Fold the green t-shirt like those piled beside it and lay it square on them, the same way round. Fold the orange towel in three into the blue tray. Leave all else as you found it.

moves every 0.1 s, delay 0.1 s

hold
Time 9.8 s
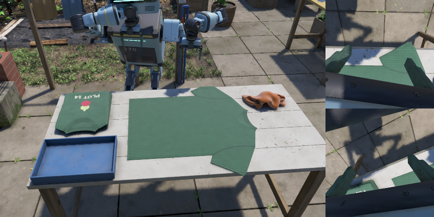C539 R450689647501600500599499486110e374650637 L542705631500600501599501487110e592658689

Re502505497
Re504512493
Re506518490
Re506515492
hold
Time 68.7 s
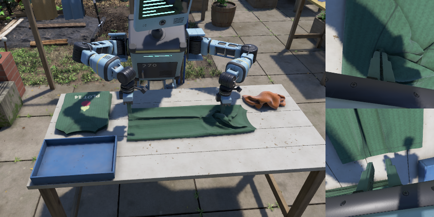C539 R455725524500600500507500400024e392662569 L584746547500600499507499400003e626686612

L504489505496500500500
L504489505496500499500
L503489505496500499500
L503489505496500500500
L504489505495500500500
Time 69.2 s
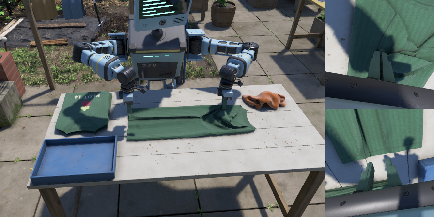C539 R455724524500600500507500400024e392662569 L586740550501599490507490401003e629685619

L504489505495500500500
L503490505496500500500
L502496506495500499500
L501503507494500499500
L500506508493500500500
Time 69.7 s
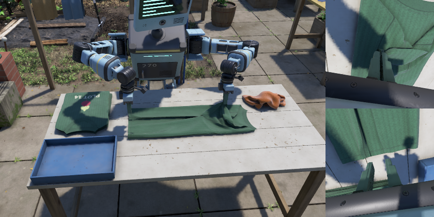C539 R455725524500600500507500400024e392662569 L587735553501598481507481402003e632685626

L500506508493500500500
L500506508493500499500
L500506508493500499500
L501506508493500500500
L501505508493500500500
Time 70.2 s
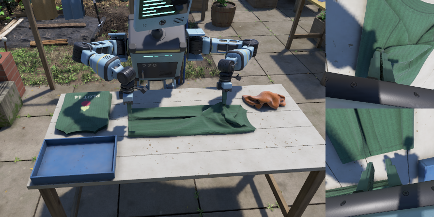C539 R455725524500600500507500400024e392662569 L587739558502594467506467406003e634688638

L500505508493500500500
L500505508494500500500
L500503505
L500501502499500500500
hold
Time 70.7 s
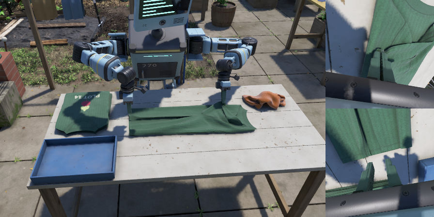C539 R455724524500600500507500400024e392662569 L587741562502591458506458410002e635689644

hold
hold
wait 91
L497500498
L494500497
L493500496
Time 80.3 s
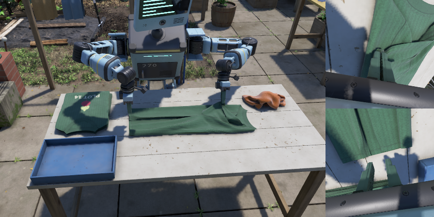C539 R455724524500600500507500400024e392662569 L586741561502591458506458410002e635689644

L494500496
L494500496
L493500497
L493500497
L493500496
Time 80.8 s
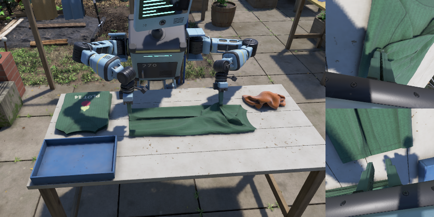C539 R455724524500600500507500400024e392662569 L583741559502591458506458410002e634689639

L494500496
L494500496
L495501497
L496503497e499496493
L497503497
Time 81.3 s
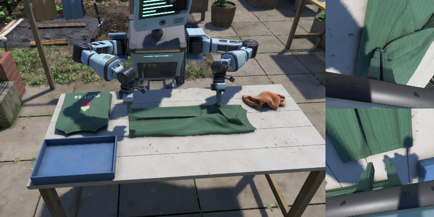C539 R455724524500600500507500400024e392662569 L580741557502591458506458409002e634689634

L497503496
L497504497
L497504497
L497504497
L497503497
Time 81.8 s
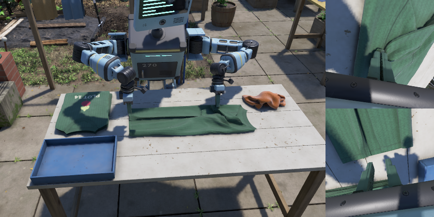C539 R455725524500600500507500400024e392662569 L578743555502591458506458410002e633688631

L498502498
hold
hold
hold
R500505499500500500503
R501511497500500500506
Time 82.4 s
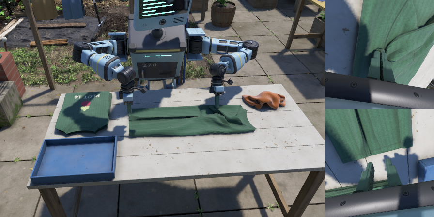C539 R455724524500600500507500400024e392662569 L577744555502591458506458410002e633688629

R503516496
R503519496500500500504
R503520496
R503520496500500500503
R503520495
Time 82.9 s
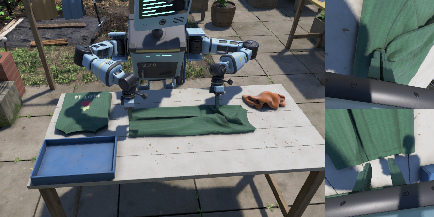C539 R456733522500600500507500400034e394667567 L577744555502591458506458410002e633688630

R503519496500500500503
R503516497
R502513497
R501510498
R501508500
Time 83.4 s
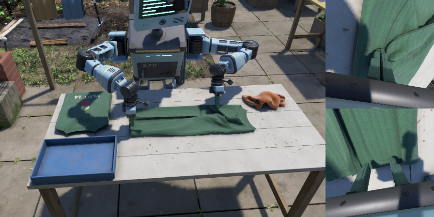C539 R458743520500600500507500400040e397672565 L577744555502591458506458410002e633688630

R500508500
R500508500
R500508500
R500507500
R500504500
